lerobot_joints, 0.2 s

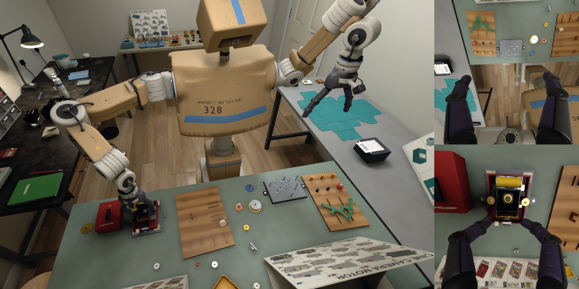R joints 98 62 -119 109 -68 -4 45, 327 -413 104, 0 -1 -100, 0 100 -1, 52, tips 0 -35 146, 0 34 147. L joints 165 28 -130 105 -84 61 -123, 299 282 478, 0 0 -100, 0 -100 0, 126, tips 0 75 146, 0 -74 147. Torso joints 587. Base. Camera 773 -179 888, -69 13 -71, 20 98 -1
{"right_j1.pos": 97.8, "right_j2.pos": 62.1, "right_j3.pos": -118.6, "right_j4.pos": 108.8, "right_j5.pos": -68.2, "right_j6.pos": -4.1, "right_j7.pos": 45.2, "right_grip.pos": 41, "right_thumb_x.pos": 0.0, "right_thumb_y.pos": -34.5, "right_thumb_z.pos": 146.3, "right_index_x.pos": 0.0, "right_index_y.pos": 33.9, "right_index_z.pos": 146.6, "left_j1.pos": 165.3, "left_j2.pos": 27.9, "left_j3.pos": -129.5, "left_j4.pos": 105.5, "left_j5.pos": -83.8, "left_j6.pos": 60.6, "left_j7.pos": -123.1, "left_grip.pos": 100, "left_thumb_x.pos": 0.0, "left_thumb_y.pos": 74.6, "left_thumb_z.pos": 146.0, "left_index_x.pos": 0.0, "left_index_y.pos": -74.1, "left_index_z.pos": 146.5, "t1.pos": 587.0, "forward.pos": 0.0, "left.pos": 0.0, "turn_left.pos": 0.0}

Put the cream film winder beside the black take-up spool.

{"right_j1.pos": 96.8, "right_j2.pos": 59.8, "right_j3.pos": -117.4, "right_j4.pos": 112.0, "right_j5.pos": -67.6, "right_j6.pos": -7.1, "right_j7.pos": 50.1, "right_grip.pos": 33, "right_thumb_x.pos": 0.0, "right_thumb_y.pos": -29.5, "right_thumb_z.pos": 146.3, "right_index_x.pos": 0.0, "right_index_y.pos": 29.0, "right_index_z.pos": 146.6, "left_j1.pos": 165.3, "left_j2.pos": 27.9, "left_j3.pos": -129.6, "left_j4.pos": 105.5, "left_j5.pos": -83.8, "left_j6.pos": 60.6, "left_j7.pos": -123.1, "left_grip.pos": 100, "left_thumb_x.pos": 0.0, "left_thumb_y.pos": 74.6, "left_thumb_z.pos": 146.0, "left_index_x.pos": 0.0, "left_index_y.pos": -74.1, "left_index_z.pos": 146.5, "t1.pos": 587.0, "forward.pos": 0.0, "left.pos": 0.0, "turn_left.pos": 0.0}
